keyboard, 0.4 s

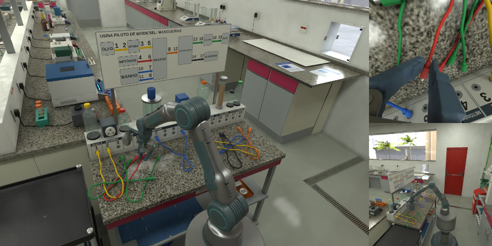R -205 907 1006, -16 98 11, -95 -18 24, 15. Base. Camera 962, 2 55 83, 100 -4 0

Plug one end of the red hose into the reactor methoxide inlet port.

> d24 r29 w38 q21 l5 x15
